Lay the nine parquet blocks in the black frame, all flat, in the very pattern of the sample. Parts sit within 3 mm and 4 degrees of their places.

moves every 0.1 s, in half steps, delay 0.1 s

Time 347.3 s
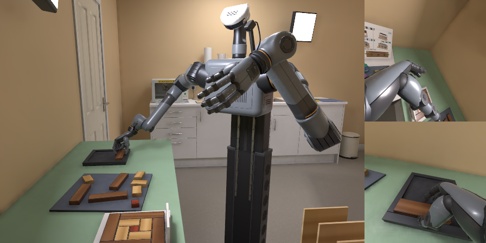C511 R412619613503589455401507508020t517522624i526572625m506545564r486543556e502520655 L515511421417544536521465591096t517513622i529394623m506393625r482393621e613551455

Rt501503499i500496499
Rt500499500i500499500
Rt500498500i500501500
Rt500497500i500501500
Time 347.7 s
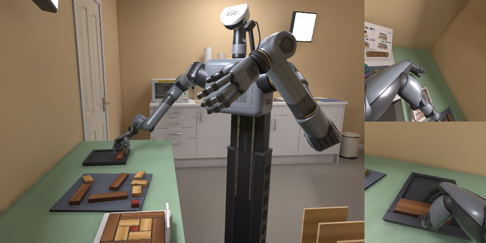C511 R412619613503589455401507508021t516522623i526574625m506545564r486543556e503520655 L515511421417544536521465591096t517513622i529394623m506393625r482393621e613551455

Rt500497500i500501500
Rt500496500i500502500
hold
R500498500t500497500i500503499
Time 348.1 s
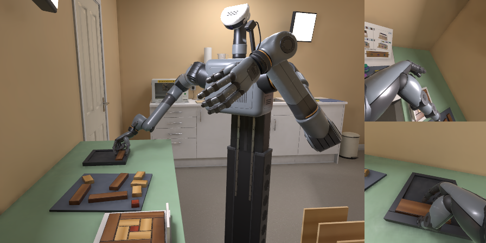C511 R412619613503589455401507508025t516519623i526575625m506545564r486543556e503521655 L515511421417544536521465591096t517513622i529394623m506393625r482393621e613551455

R501482496t500497500i500502500m500499505r500498504
R502464488i500501500m500500506r500497506
R508462461492502501500m500500506r500498508
R515472436484506502500m500500506
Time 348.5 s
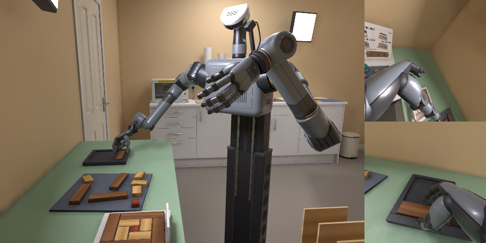C511 R412615612503589455401507508029t516515623i526578625m506544568r487541559e503518656 L515511421417544536521465591096t517513622i529394623m506393625r482393621e613551455

R517482426473506504500m500499505r500500504
R517488428469506506500r500500503
R519494422469508504500m500500502
R521496412473508504500
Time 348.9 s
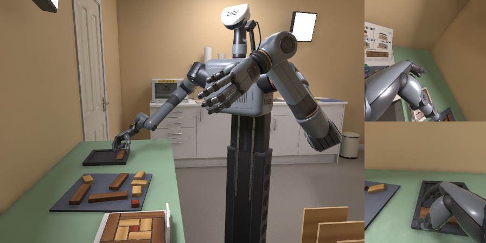C511 R416611596498580440401506511029t516515623i526578625m506544574r487540566e512527655 L515511421417544536521465591096t517513622i529394623m506393625r482393621e613551455

R522498404483508504500e546588462
R523500396494508501500
R523500394500508502500
R524502392502508500500
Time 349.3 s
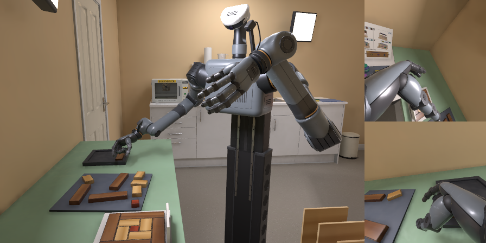C511 R420610575492571430402506517029t516515623i526578625m506544575r487540567e522546647 L515511421417544536521465591096t517513622i529394623m506393625r482393621e613551455

R523504394506506499500
R521506396512506498500e507566424
R520508406523504495500
R517508413531504492500
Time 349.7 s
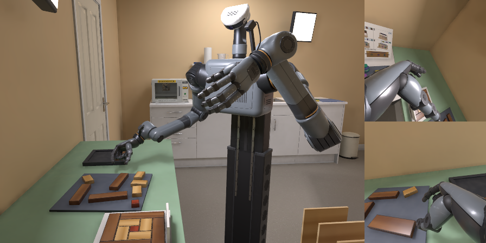C511 R424610552488575435403504523029t516515623i526578625m506544575r487540567e527563630 L515511421417544536521465591096t517513622i529394623m506393625r482393621e613551455

R515510421529502492500
R515514425523502493500
R513514439515502496500
R510512457
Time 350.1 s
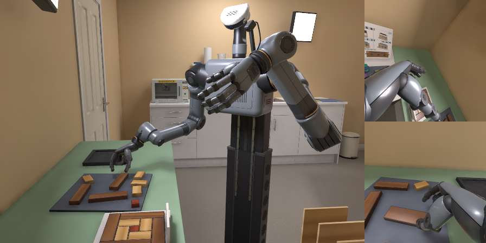C511 R428613536490587452404504526029t516515623i526578625m506544575r487540567e520573616 L515511421417544536521465591096t517513622i529394623m506393625r482393621e613551455

R505508479502500500500
R501502494
hold
hold
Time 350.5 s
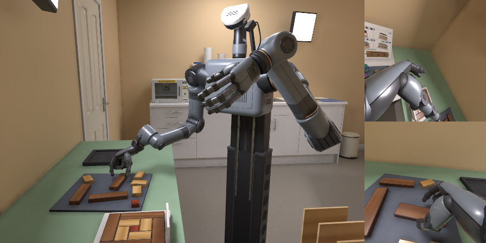C511 R429615530490589455404503527029t516515623i526578625m506544575r487540567e519575611 L515511421417544536521465591096t517513622i529394623m506393625r482393621e613551455

R502510498498500500500
R503520496
R502526498e498500502
R502526500
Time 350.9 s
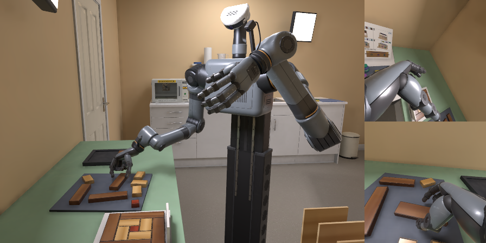C511 R429617529490588454404503527029t516515623i526578625m506544575r487540567e519575611 L515511421417544536521465591096t517513622i529394623m506393625r482393621e613551455

R500518500
R500508500
hold
hold
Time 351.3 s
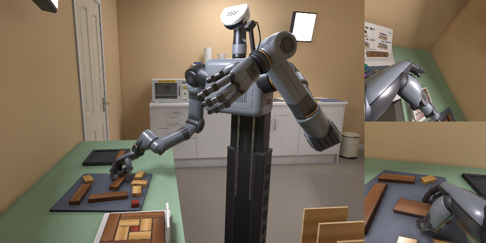C511 R429621529490588454404503527029t516515623i526578625m506544575r487540567e519575611 L515511421417544536521465591096t517513622i529394623m506393625r482393621e613551455

Rt500506500i499495500
Rt500511500i499489500
Rt501503500i500497500
Rt501505499i500494499m500500498r500500498
Rt501510498i499490497m500500497r500500497
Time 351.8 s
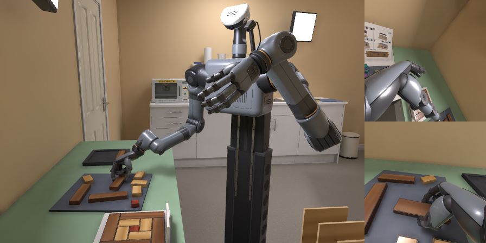C511 R429621529490588454404503527022t517520624i526573625m506544575r487540567e519575611 L515511421417544536521465591096t517513622i529394623m506393625r482393621e613551455

Rt501512498i499488497
R500494500t501514498i499486497m500500497r500500497
R500486500m500500497r500500497
R500474500t502514497m500500497
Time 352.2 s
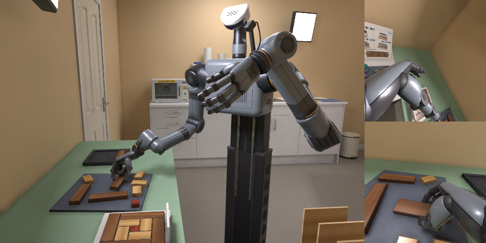C511 R429620529490588454404503527019t515522623i526571625m506544571r487540563e519575611 L515511421417544536521465591096t517513622i529394623m506393625r482393621e613551455

R500462500t503514497m500500497r500500497
R500466502m500500497
R500482502
Rm500500497r500501497
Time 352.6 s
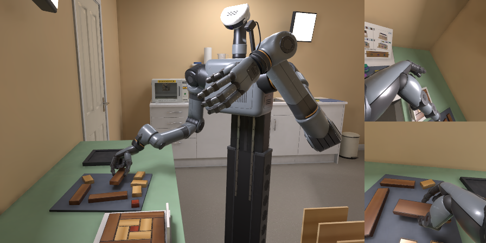C511 R429614529490588454404503527019t515522623i526572625m506544567r487540560e519575611 L515511421417544536521465591096t517513622i529394623m506393625r482393621e613551455

R500498500
hold
R495496509m500501498r500501499
R484490524498500500500
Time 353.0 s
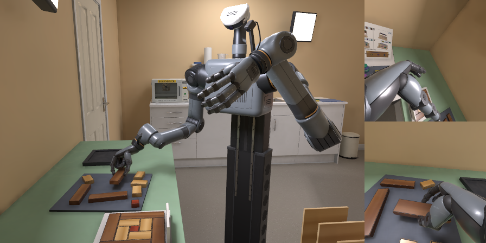C511 R429613529490588454404503527019t515522623i526572625m506544565r487541557e519575611 L515511421417544536521465591096t517513622i529394623m506393625r482393621e613551455

R473486545494498501500
R462486563490498503500e495476550
R454486578483498504500
R449488590475498504500
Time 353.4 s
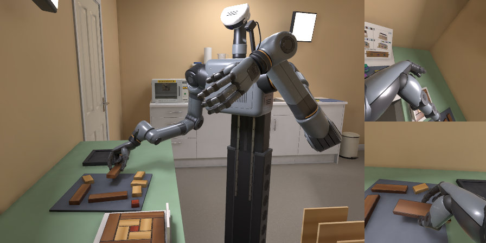C511 R422611540490585449403504526020t515522623i526572625m506545563r487542557e518572618 L515511421417544536521465591096t517513622i529394623m506393625r482393621e613551455

R446490595475498506500
R446492593479496505500
R446492593487496504500e468444566
R444494593494496501500
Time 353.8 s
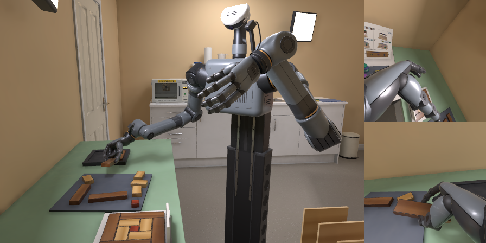C511 R411609559490575435402505522020t515522623i526572625m506545563r487542557e517563631 L515511421417544536521465591096t517513622i529394623m506393625r482393621e613551455

R444496591498496500500t505513497r500501500
R444498591500496500500
R444500591500496500500
R445502589500494500500
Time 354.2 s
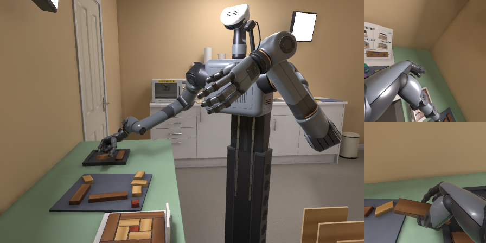C511 R399608579492574433402506518020t517522623i526572625m506545563r486543557e506548644 L515511421417544536521465591096t517513622i529394623m506393625r482393621e613551455

R445504587506494499500
R443504587515496496500
R446508581521496495500t502514497
R449510575525494496500e397406447
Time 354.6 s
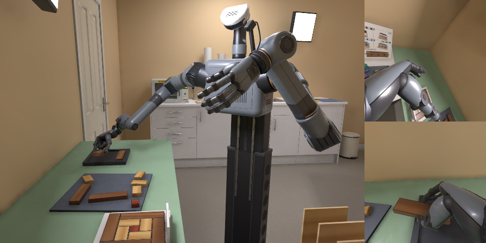C511 R387610599497578438401507514020t517522623i526572625m506545563r486543557e487524648 L515511421417544536521465591096t517513622i529394623m506393625r482393621e613551455

R451510570525494498500e420446442 Le500498500
R454510566518496499500e444486451 Le502498500
R463514557512496498500
R476516543
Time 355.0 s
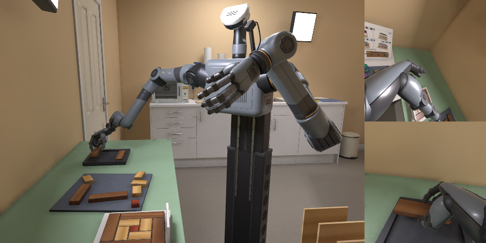C511 R376612615500587451401506512020t516522623i526572625m506545563r486543557e468511637 L515511420417544536521465591096t517513622i529394623m506393625r482393621e613551455

R486512528
R496508514502500500500
hold
hold
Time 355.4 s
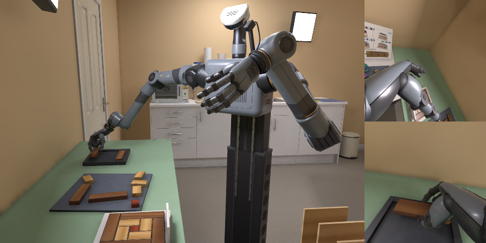C511 R374614621501588452401507511020t516522623i526572625m506545563r486543557e465515633 L515511421417544536521465591096t517513622i529394623m506393625r482393621e613551455

hold
hold
R499504508
R498508514500498500500
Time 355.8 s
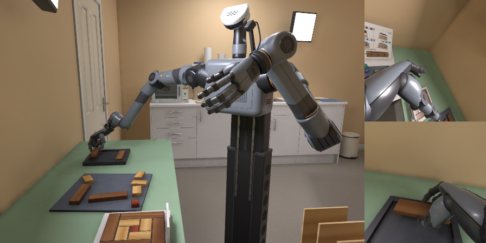C511 R374614621500588452401506511020t516522623i526572625m506545563r486543557e466515633 L515511421417544536521465591096t517513622i529394623m506393625r482393621e613551455

R499510508
R500508502
R500508500
R500510500
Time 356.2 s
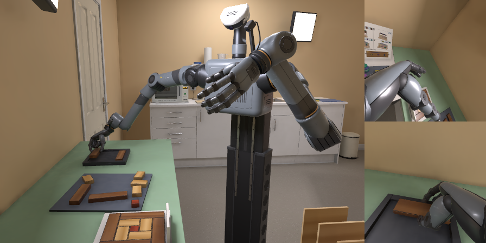C511 R373616622501588453401506510020t516522623i526572625m506545563r486543557e465518632 L515511421417544536521465591096t517513622i529394623m506393625r482393621e613551455

R500508500
R500504502
R497502504
R493500503
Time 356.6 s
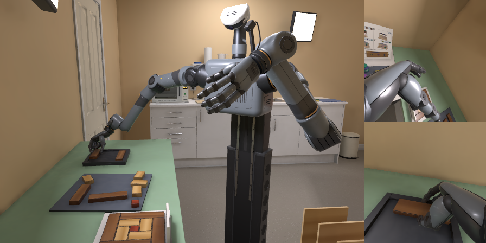C511 R373618623501588453401506510020t516522623i526572625m506545563r486543557e465520632 L515511421417544536521465591096t517513622i529394623m506393625r482393621e613551455

hold
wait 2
R500500500t501507499i499493499
Rt500499500i500499500
Ri500501500
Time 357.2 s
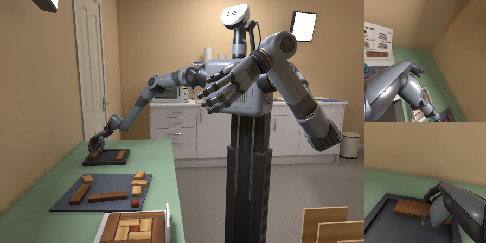C511 R372618623501588453401506510020t516522623i526572625m506545563r486543557e465521631 L515511421417544536521465591096t517513622i529394623m506393625r482393621e613551455

Rt500499500i500502500
Rt500499500i500503500
Rt500498500i500503500
Ri500503500
hold
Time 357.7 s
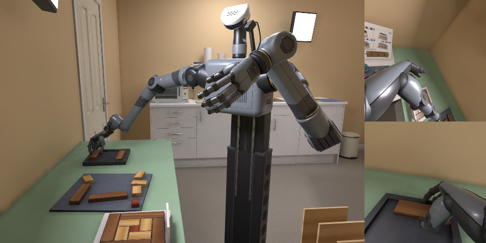C511 R372618623501588453401506510025t516519623i526575625m506545563r486543557e465521631 L515511421417544536521465591096t517513622i529394623m506393625r482393621e613551455

R500490500t501497500i501504500m500499502r500499502
R501474496t501497500m500499506r500498506
R505466479498500500500i500501500m500498507r500497507
R511470449496500501500m500499507r500498506
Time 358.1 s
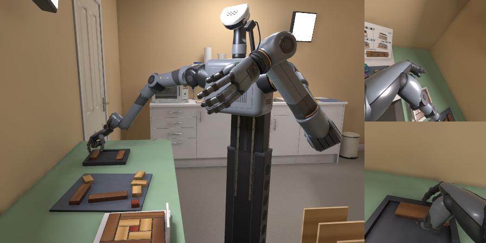C511 R372614622501588452401506510029t517516623i526579625m506544567r487541560e465518632 L515511421417544536521465591096t517513622i529394623m506393625r482393621e613551455

R517476422490500503500m500500506r500499504
R519482410482502501500r500500503
R520488404475502502500
R520494404471502504500
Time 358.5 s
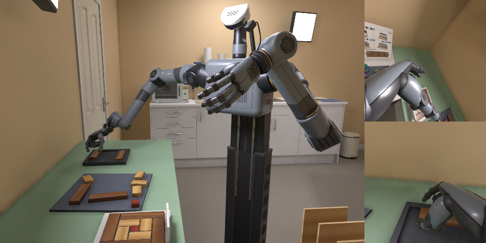C511 R376610604499582443401506510029t517516623i526578625m506543574r487540566e467512635 L515511421417544536521465591096t517513622i529394623m506393625r482393621e613551455

R520496404473504504500m500500501
R520496402482502501500
R523494400490502501500
R521494396
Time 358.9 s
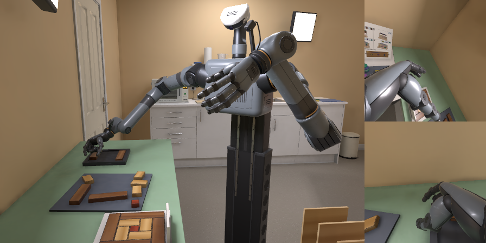C511 R380609581497572431401506510029t517515623i526578625m506544575r487540566e475524640 L515511421417544536521465591096t517513622i529394623m506393625r482393621e613551455

R521496400
R519498396e533592456
R521502398500500502500e522578449
R521504396e517572440
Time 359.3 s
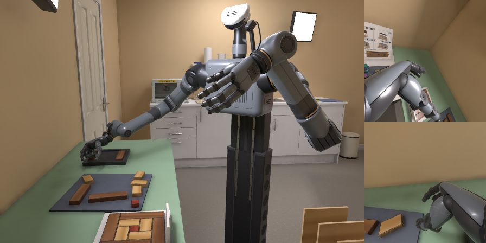C511 R385609559496571430401505511029t517515623i526578625m506544575r487540566e486548635 L515511421417544536521465591096t517513622i529394623m506393625r482393621e613551455

R522504394502502500500e511564435
R524504392506502499500
R524506392512500500500
R522506392522498499500
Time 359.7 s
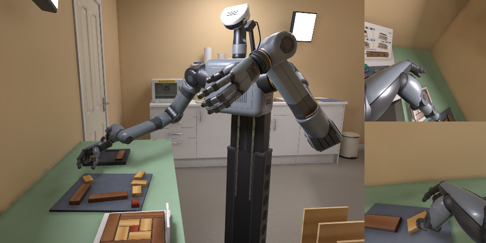C511 R389610536495574433401505513029t517515623i526578625m506544575r487540566e489562621 L515511421417544536521465591096t517513622i529394623m506393625r482393621e613551455

R522506394529498496500
R522508392529498496500
R520512402523498497500
R518512416514500498500
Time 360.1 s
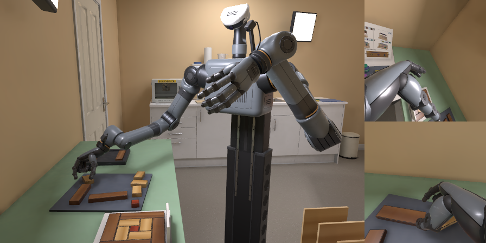C511 R393612514497586448401504513029t517515623i526578625m506544575r487540566e484568602 L515511421417544536521465591096t517513622i529394623m506393625r482393621e613551455

R516510434508500499500e486502445
R513510451504500501500e489500462
R508508471502500500500
R504504488
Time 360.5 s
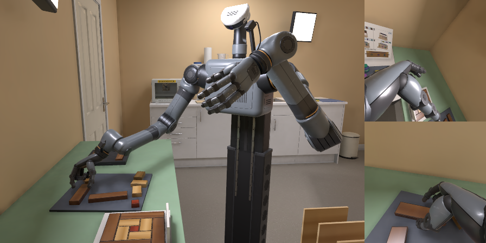C511 R396615501497589454401504513029t517515623i526578625m506544575r487540566e480569590 L515511421417544536521465591096t517513622i529394623m506393625r482393621e613551455

R500500498
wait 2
R495504503
R493510505
R493512503
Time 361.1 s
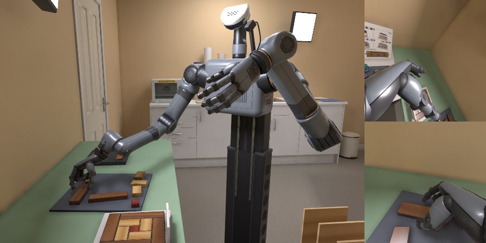C511 R396615500497589454401504513029t517515623i526578625m506544575r487540566e480569588 L515511421417544536521465591096t517513622i529394623m506393625r482393621e613551455

R498512502
R500518500
R502524500
R502516500
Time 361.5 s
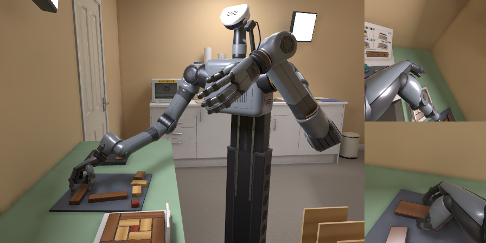C511 R395618501497589454401504513029t517515623i526578625m506544575r487540566e480570588 L515511421417544536521465591096t517513622i529394623m506393625r482393621e613551455

R500506500
hold
R500500500
Rt500503500i500497500
Rt500508500i499492500
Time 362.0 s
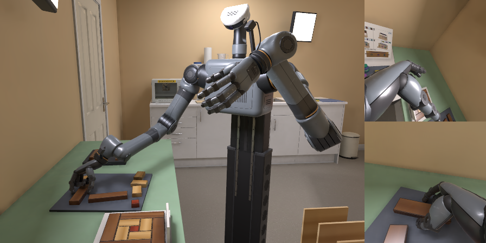C511 R395621501497589454401504513029t517515623i526578625m506544575r487540566e481570587 L515511421417544536521465591096t517513622i529394623m506393625r482393621e613551455

Rt500501500i500497500
Rt501505499i500495499m500500499r500500499
Rt501508499i500492498m500500497r500500497
Rt501514498i499487497
R500498500m500500497r500500497
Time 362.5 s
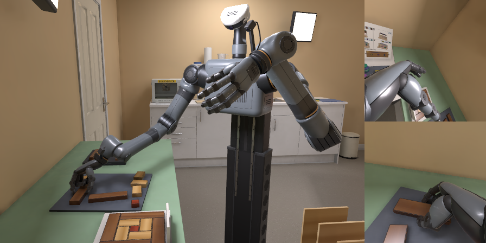C511 R395621501497589454401504513021t517521623i526572624m506544574r487540565e481570587 L515511421417544536521465591096t517513622i529394623m506393625r482393621e613551455

R500490500t501513497i499487497m500500497r500500497
R500480500t501513497i499486497m500500497r500500497
R500468502m500500497r500500497
R500460502t503513498m500500497r500500497
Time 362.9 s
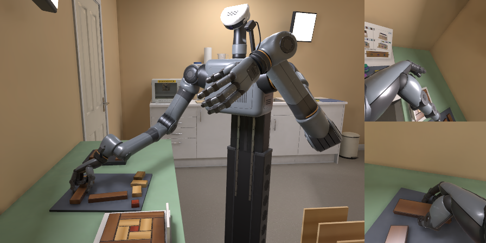C511 R395619501497589454401504513019t515522623i526572624m506544570r487540561e481570588 L515511421417544536521465591096t517513622i529394623m506393625r482393621e613551455

R500470502
Rm500500497r500501498
hold
hold
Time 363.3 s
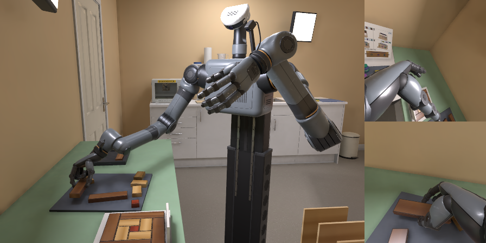C511 R395613501497589454401504513019t516522623i526571625m506544566r487541558e480569589 L515511421417544536521465591096t517513622i529394623m506393625r482393621e613551455

R499494518500506502500i499487497m500501498r500501499
R498486540498514502500
R497484562492520501500
R496486572488526502500e534510545
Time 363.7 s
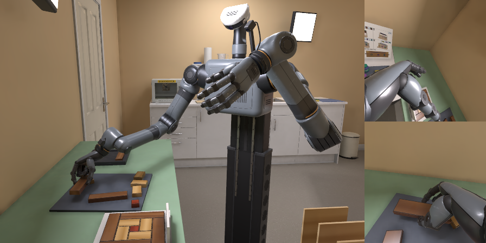C511 R394611506493588453402503520020t516522623i526571625m506545564r487542557e482570591 L515511420417544536521465591096t517513622i529394623m506393625r482393621e613551455

R497490574483530504500e542512543
R498492570481530505500e549514535
R498496566481530507500
R499496563483530508500
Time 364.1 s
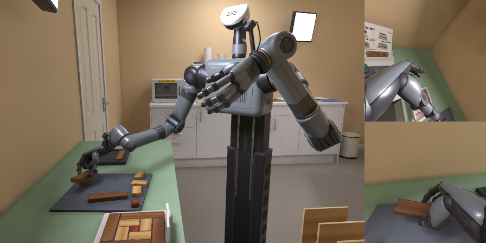C511 R394609522479580444408504540020t516522623i526571625m506545564r487542557e491573600 L515511421417544536521465591096t517513622i529394623m506393625r482393621e613551455

R499496563489532506500t504514497r500501499
R501498565493534503500
R500498567498534502500
R499498564500536500500e525506498
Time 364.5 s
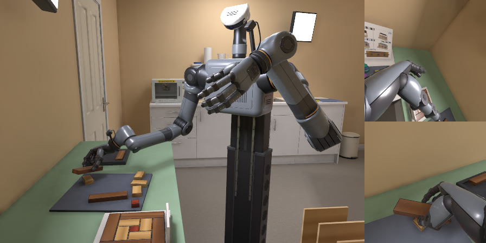C511 R393608536462575445421504561020t516522623i526571625m506545564r486543556e501576602 L515511421417544536521465591096t517513622i529394623m506393625r482393621e613551455

R499500564500536500500
R497500562500536500500
R497500562500536500500
R499500561500536498500
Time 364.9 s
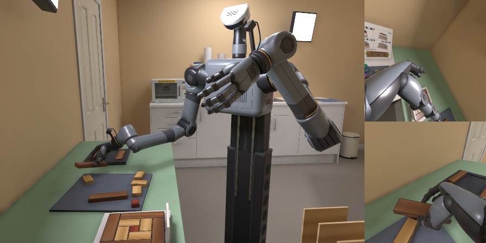C511 R392608550448574457440504580020t517522623i526571625m506545564r486543556e507577601 L515511421417544536521465591096t517513622i529394623m506393625r482393621e613551455

R499502561500536498500
R497504560500534498500e501502490
R497504562501534496500e495500491
R496504566503534494500e490500486
